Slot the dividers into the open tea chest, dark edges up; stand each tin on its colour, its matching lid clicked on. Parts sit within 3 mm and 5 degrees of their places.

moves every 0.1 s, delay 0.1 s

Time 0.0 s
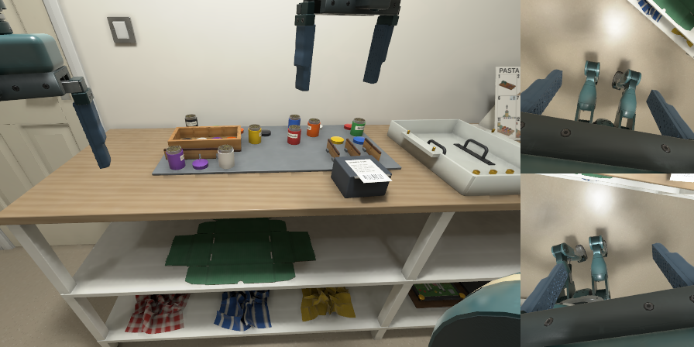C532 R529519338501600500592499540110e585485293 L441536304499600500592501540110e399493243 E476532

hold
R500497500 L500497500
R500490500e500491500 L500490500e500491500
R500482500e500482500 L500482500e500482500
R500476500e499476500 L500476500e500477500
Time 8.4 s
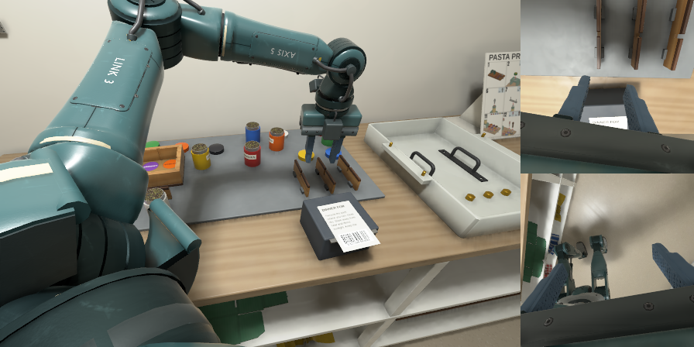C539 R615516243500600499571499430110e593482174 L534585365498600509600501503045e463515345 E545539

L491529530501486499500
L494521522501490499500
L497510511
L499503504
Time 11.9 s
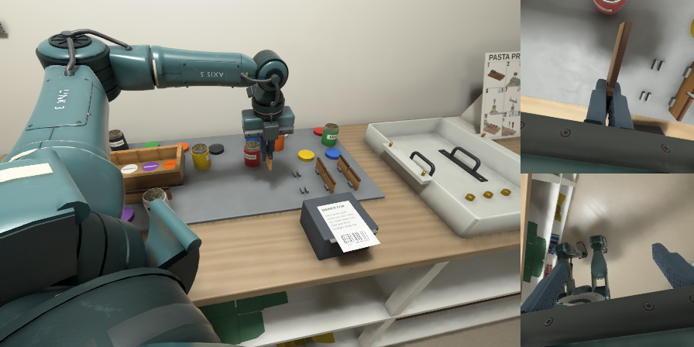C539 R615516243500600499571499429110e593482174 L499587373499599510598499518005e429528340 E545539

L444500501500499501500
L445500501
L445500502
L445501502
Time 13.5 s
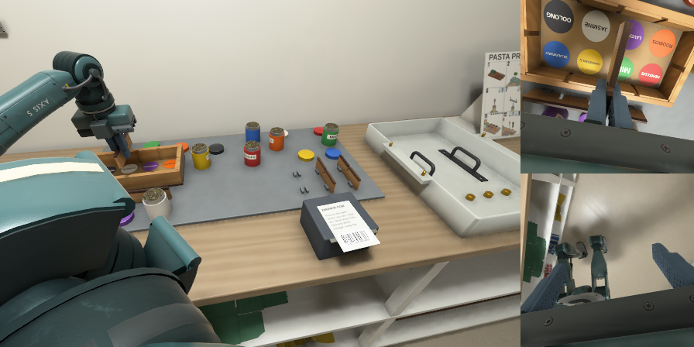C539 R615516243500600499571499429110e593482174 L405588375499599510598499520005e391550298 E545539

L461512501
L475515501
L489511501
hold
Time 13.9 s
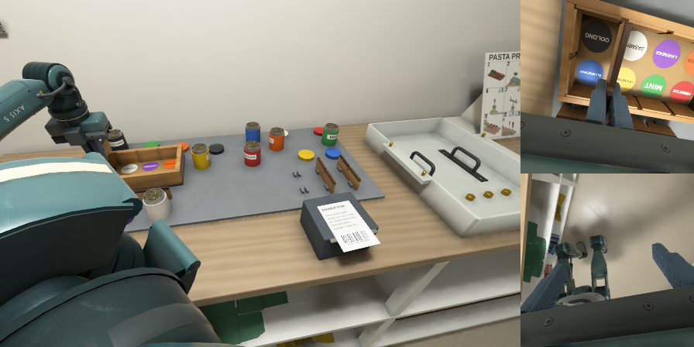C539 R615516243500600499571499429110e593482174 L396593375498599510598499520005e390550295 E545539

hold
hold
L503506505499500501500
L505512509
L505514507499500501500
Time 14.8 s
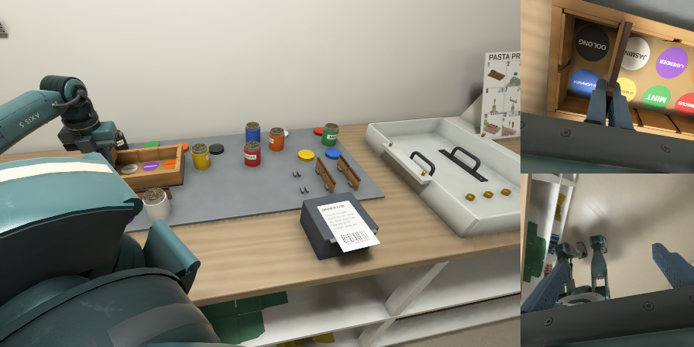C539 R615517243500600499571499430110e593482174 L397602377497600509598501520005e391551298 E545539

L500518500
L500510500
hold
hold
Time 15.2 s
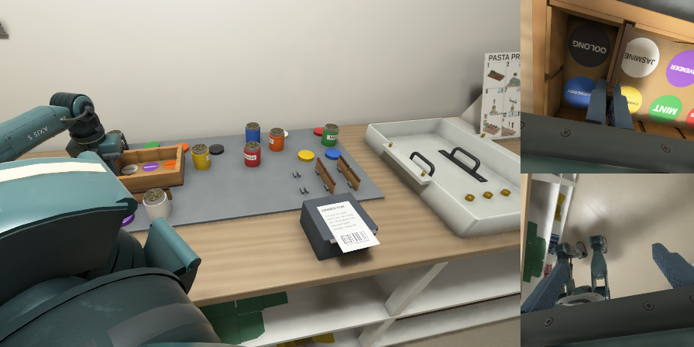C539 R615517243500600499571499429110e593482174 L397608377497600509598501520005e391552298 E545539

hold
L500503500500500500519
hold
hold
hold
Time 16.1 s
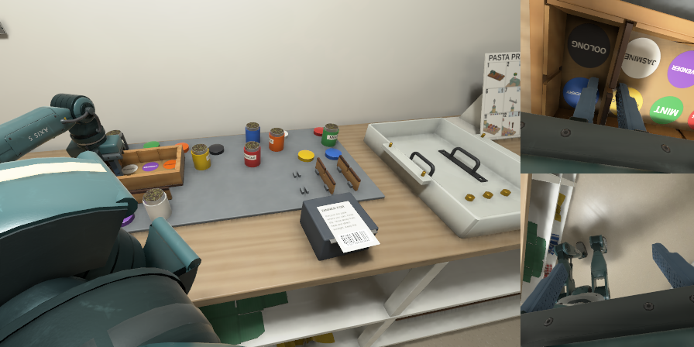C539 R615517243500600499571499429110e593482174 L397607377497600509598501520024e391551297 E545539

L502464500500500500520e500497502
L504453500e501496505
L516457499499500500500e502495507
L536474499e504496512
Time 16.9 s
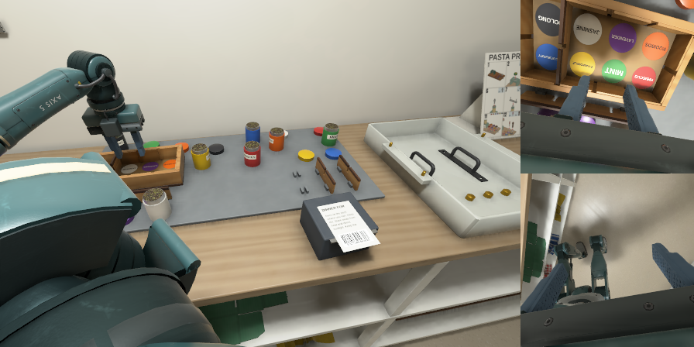C539 R615516243500600499571499429110e593482174 L425588377497600507598501519044e394547305 E545539

L558500500
L558500500499500499500
L557500499
L558500499498500499500
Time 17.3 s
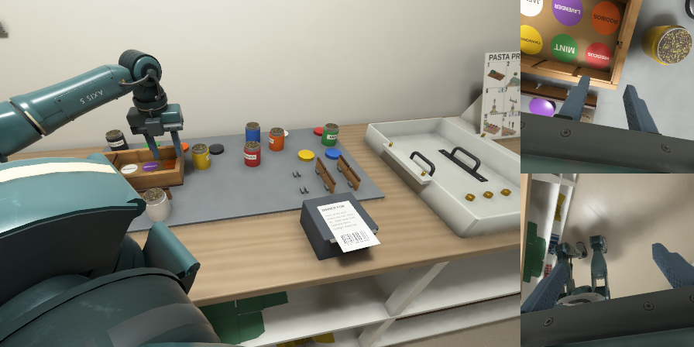C539 R615516243500600499571499429110e593482174 L446588377498600506598501520044e400544316 E545539

L558500500
L558500500499501500500
L557500499499501500500
L557499499
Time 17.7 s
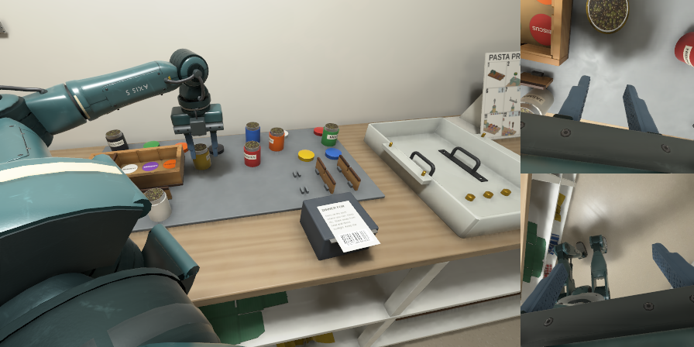C539 R615516243500600499571499429110e593482174 L473589376498600504598501519044e412541329 E545539

L557499499499500499500e537490528
L558500500499500499500e540488526
L558500500
L557500500499500499500
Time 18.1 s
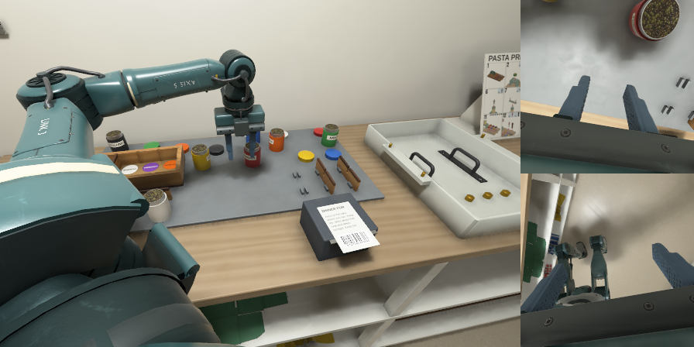C539 R615517243500600499571499429110e593482174 L494589376498600503598501519044e428536341 E545539

L558499499
L558499499499501499500
L558500499499501499500
L557500500
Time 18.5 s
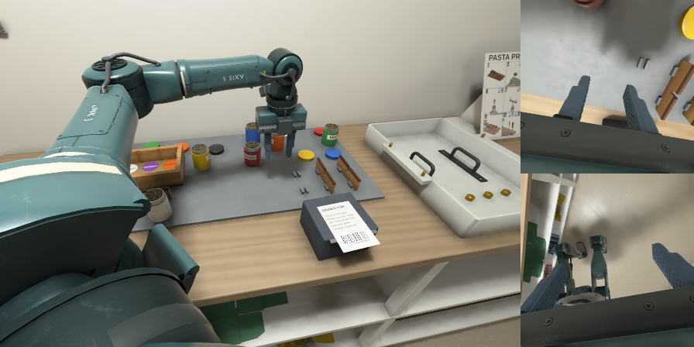C539 R615517243500600499571499429110e593482174 L518589376499600501598501518044e449534348 E545539

L557501500
L557502499499500499500e554495501
L551504499e550497498
L538507500e539503497
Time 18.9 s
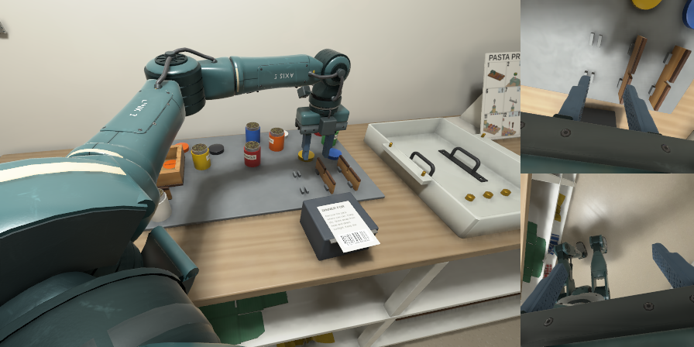C539 R615517243500600499571499429110e593482174 L541589376500600500598500518044e471533349 E545539

L524507500e524504497
L510504500
hold
hold
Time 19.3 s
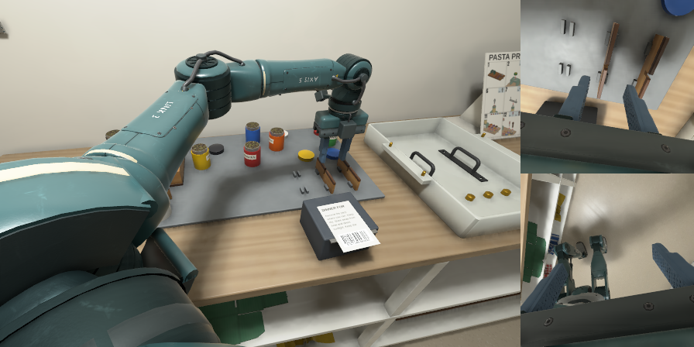C539 R615517243500600499571499429110e593482174 L548591376500600500598500518044e478534348 E545539

hold
hold
L499510499500501500484
L498522497
L498532497
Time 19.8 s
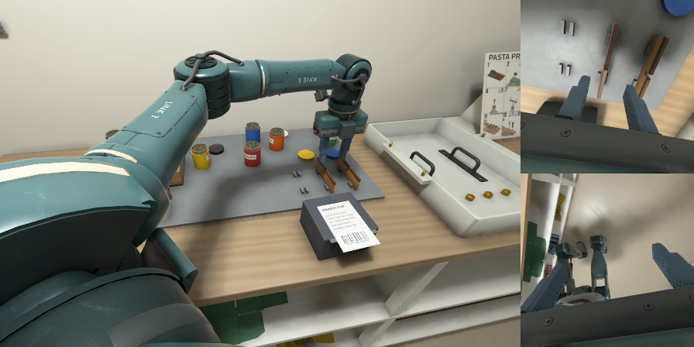C539 R615517243500600499571499429110e593482174 L547595375500600500598500517032e477536348 E545539

L498534498
L499529499
L499520500
L500510501
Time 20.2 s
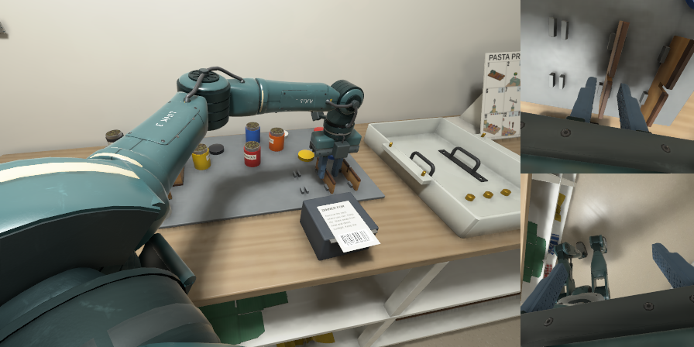C539 R615517243500600499571499429110e593482174 L547607375500600500598500517028e477541348 E545539

hold
hold
L500500499500501500472
hold
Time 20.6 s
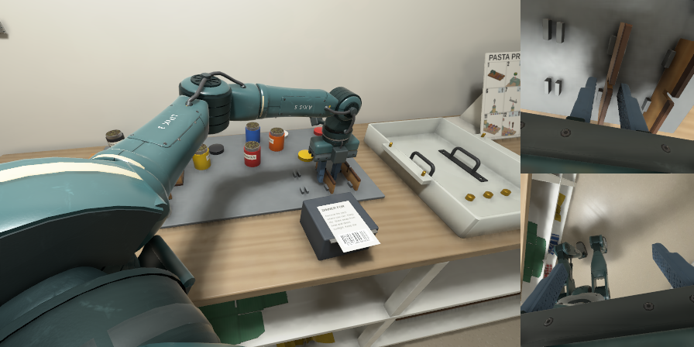C539 R615517243500600499571499429110e593482174 L547608375500600500599500517026e477541348 E545539

L500500500
hold
hold
hold
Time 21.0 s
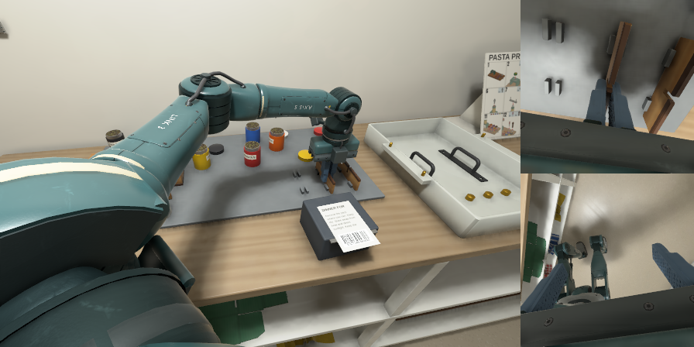C539 R615517243500600499571499429110e593482174 L547608375500600500599500516006e477541348 E545539

hold
hold
L500487500
L497473500
L489460500
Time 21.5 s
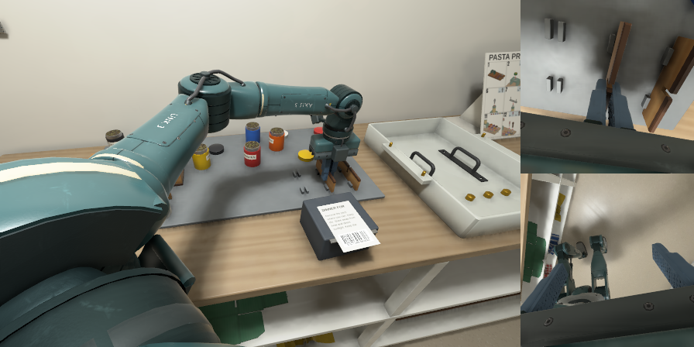C539 R615517243500600499571499429110e593482174 L546603375500600500599500516005e476539348 E545539

L477457501
L465462501
L455473502
L448484502499499501500
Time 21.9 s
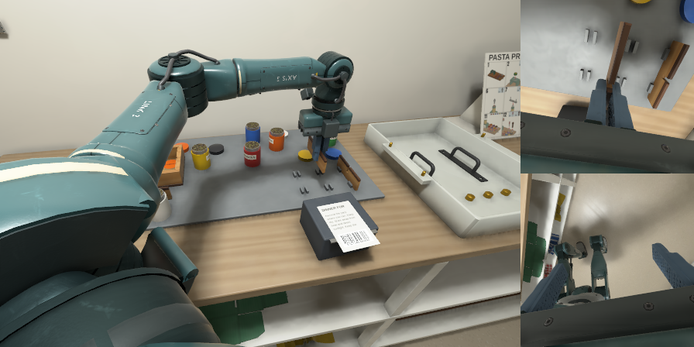C539 R615517243500600499571499429110e593482174 L531587375500600501599500517005e462533349 E545539

L446491502
L445496502
L445499502
L445500502500500500500
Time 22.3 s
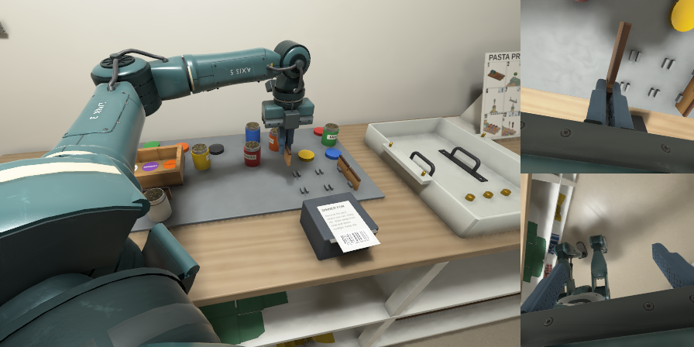C539 R615517243500600499571499429110e593482174 L508585376500600500598500517005e442534346 E545539

L445500502
L444500502
L444500502
L445501502500499500500
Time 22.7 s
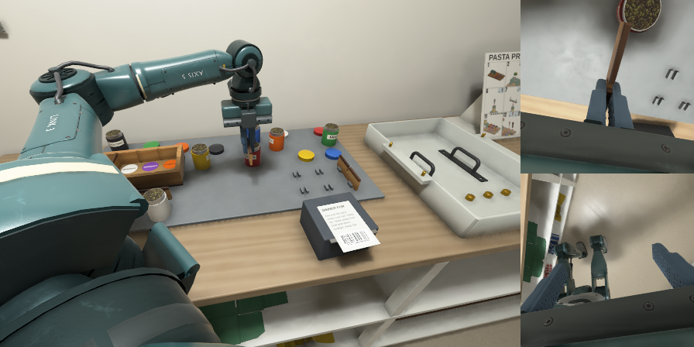C539 R615517243500600499571499429110e593482174 L487585377500600500598500517005e423538338 E545539

L445500502
L445500502
L445500502
L445501502
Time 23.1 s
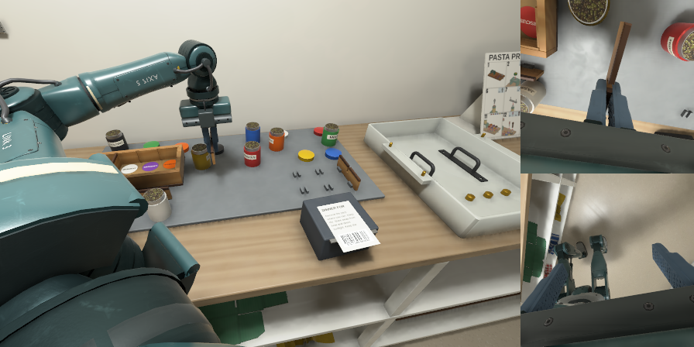C539 R615517243500600499571499429110e593482174 L465585377501600500598499518005e409541327 E545539

L445500502e478510474
L445500502e481512476
L445500502
L445501502500499501500
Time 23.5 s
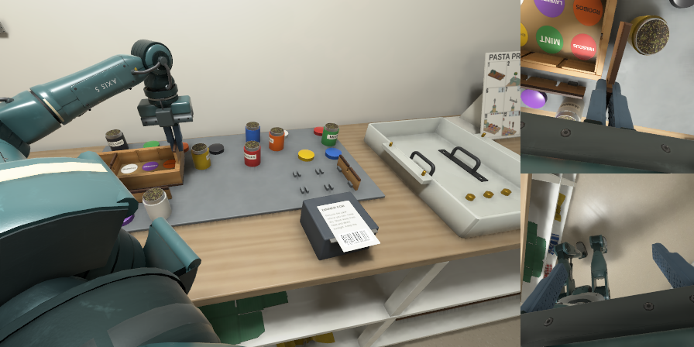C539 R615516243500600499571499430110e593482174 L442585378501600500598499518005e401545317 E545539

L445502502
L445504502
L448507502e491505483
L460512501e494506488
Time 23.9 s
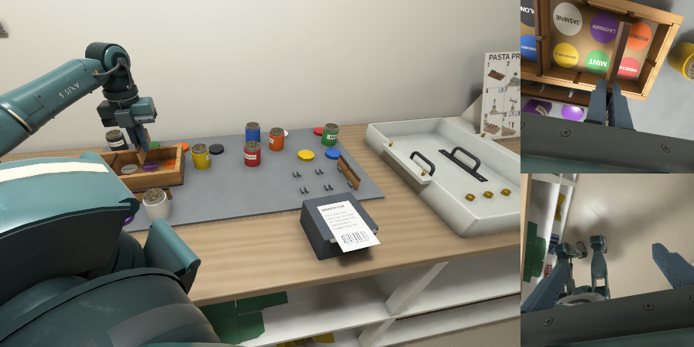C539 R615517243500600499571499429110e593482174 L419587379500600499598500519005e396547309 E545539

L475515501
L488511501
hold
hold
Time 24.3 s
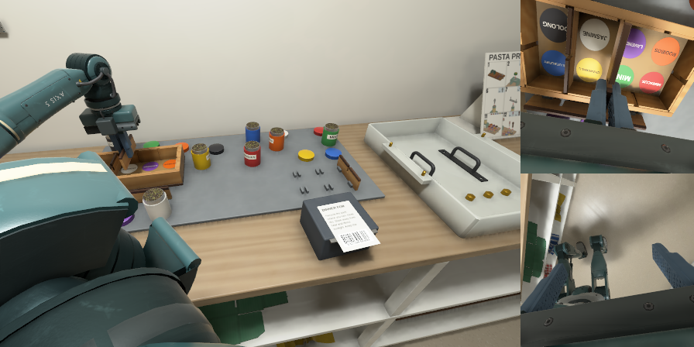C539 R615516243500600499571499429110e593482174 L412591379500600499598500519005e395548307 E545539

hold
L501506501500499500500
L501512502
L501514502501499500500
L500514501
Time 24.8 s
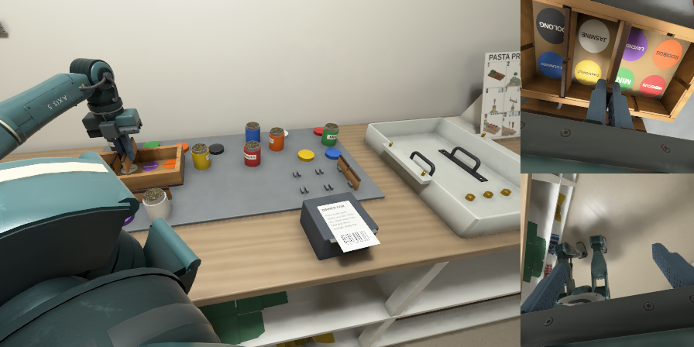C539 R615516243500600499571499429110e593482174 L412595380500600500598500520005e395548307 E545539

L500519499
L500524500
L501523500e500504499
L501517500
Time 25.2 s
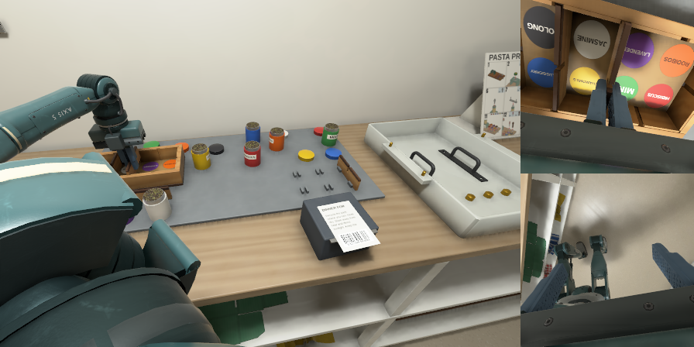C539 R615517243500600499571499430110e593482174 L412604380499600500598501520005e395549306 E545539

L501509500500500500500
hold
hold
hold
L500501500500500500519
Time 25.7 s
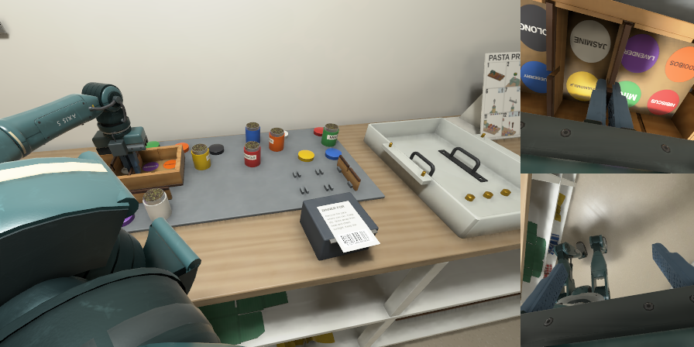C539 R615517243500600499571499429110e593482174 L412606380499600500598501520005e395549307 E545539

hold
hold
hold
hold
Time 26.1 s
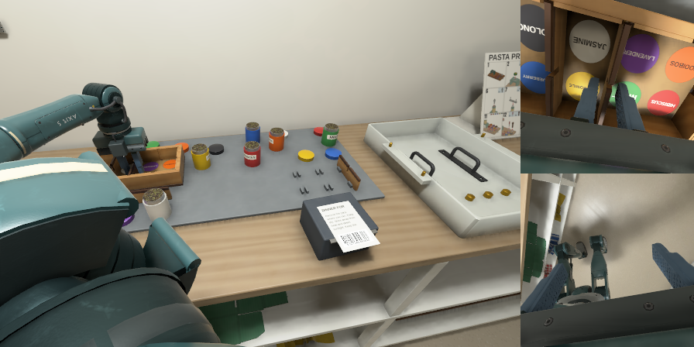C539 R615517243500600499571499429110e593482174 L412606380499600500598501520024e395549307 E545539

hold
L500497501
L500486500
L502472500500500500520
L507461499
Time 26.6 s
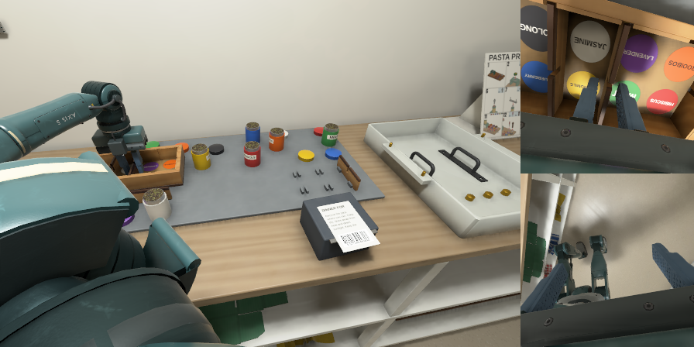C539 R615517243500600499571499429110e593482174 L412600380499600500598501520028e395548307 E545539

L516459500e504500507
L533473500501500500500
L548489500
L556499499
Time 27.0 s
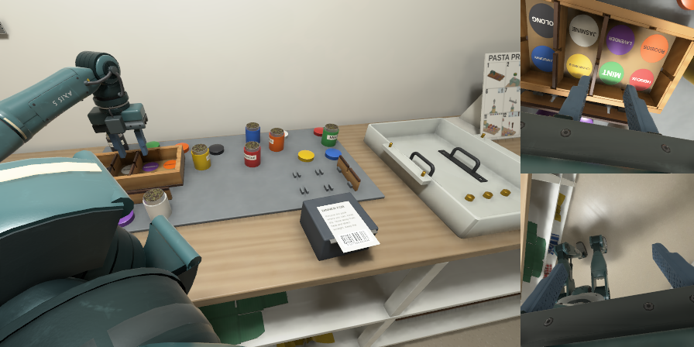C539 R615517243500600499571499429110e593482174 L425589380499600501598501520044e397548311 E545539

L558500499
L559500499501501500500
L558500499
L558500499501500500500
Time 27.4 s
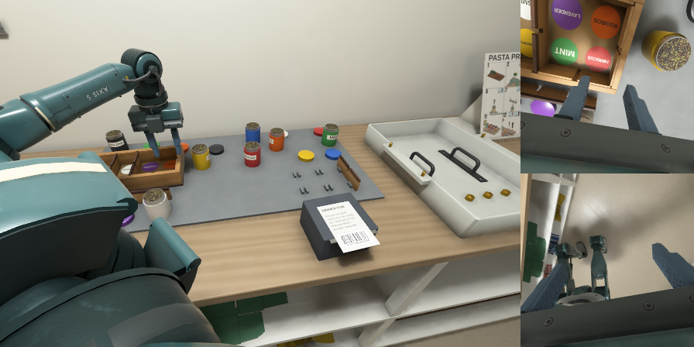C539 R615517243500600499571499429110e593482174 L449589379499600502598501520044e403544320 E545539

L557500500501500500500
L558500500
L558500499501500499500
L558500499
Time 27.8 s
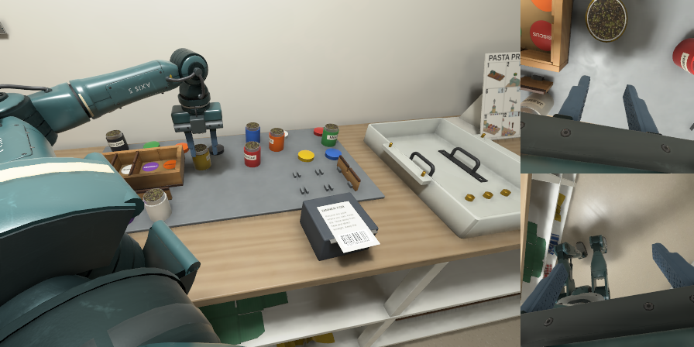C539 R615517243500600499571499429110e593482174 L473589379498600504598501520044e414540331 E545539

L557499500501500500500
L557499500501501500500e540489524
L557500499
L558499499502500500500
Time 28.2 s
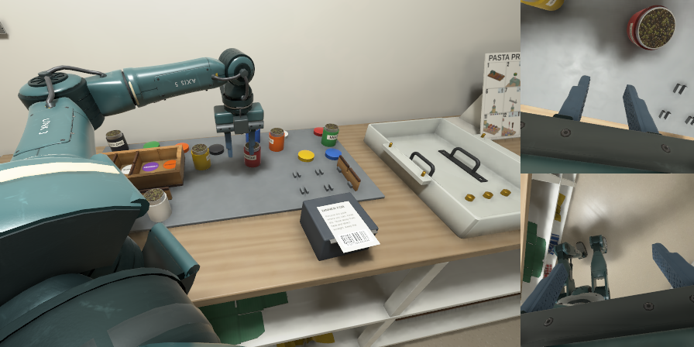C539 R615516243500600499571499429110e593482174 L497589379498600505598501519044e431535342 E545539

L558500499
L558500500
L557500500501501499500
L558499499
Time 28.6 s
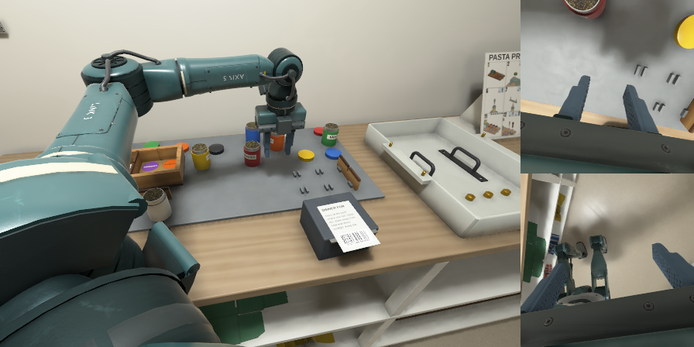C539 R615516243500600499571499429110e593482174 L518589379498600506598501519044e452533348 E545539

L557500499502500500500
L558500499
L557500499
L557501499501501499500
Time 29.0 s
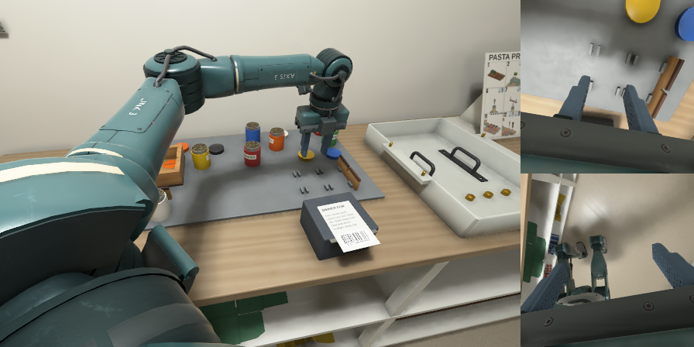C539 R615516243500600499571499429110e593482174 L545589378497600508598501519044e475533348 E545539

L555503500
L545506500
L532507500502500500500
L516505501
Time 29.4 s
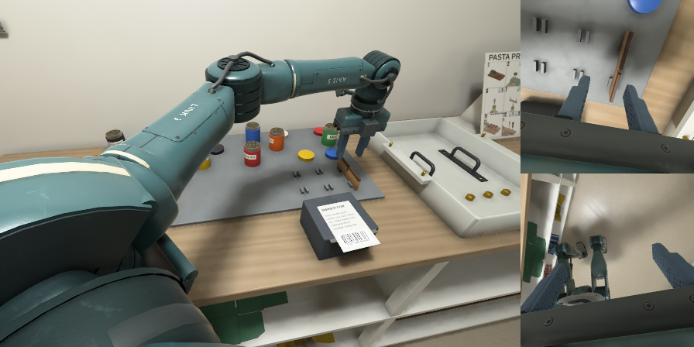C539 R615517243500600499571499429110e593482174 L562590378498600509598500518044e496535342 E545539

hold
L500500501
hold
L500502500500500500484
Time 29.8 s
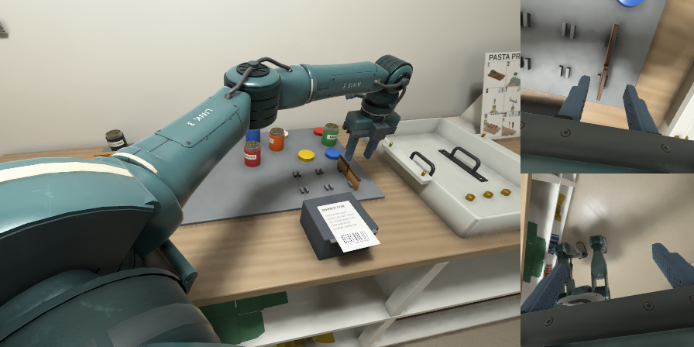C539 R615516243500600499571499429110e593482174 L565591378498599510598500518044e498535341 E545539

L498510501500501500500
L497521501
L497530501500501500500
L498533500
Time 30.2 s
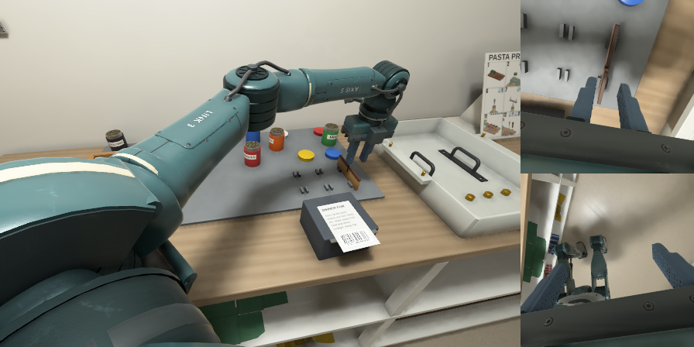C539 R615516243500600499571499429110e593482174 L564597378498599510598500517028e497538342 E545539

L499528500
L500519500
L500510500
hold
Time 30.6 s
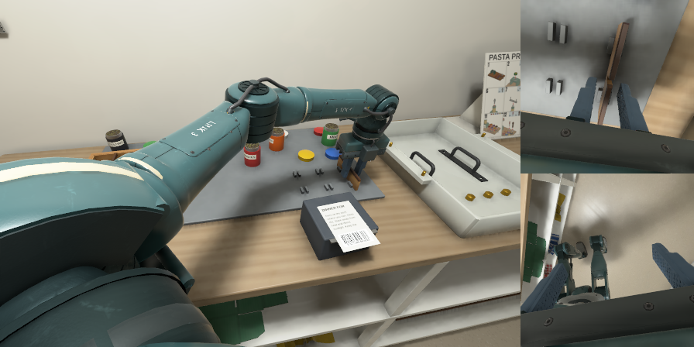C539 R615516243500600499571499429110e593482174 L564607378498599510599500517028e497543342 E545539

hold
L500500500500500500472
hold
hold
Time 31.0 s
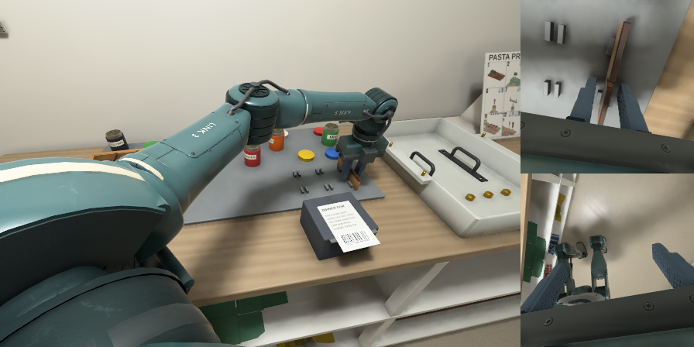C539 R615516243500600499571499429110e593482174 L564608378498599510599500517017e497543342 E545539

hold
hold
hold
hold
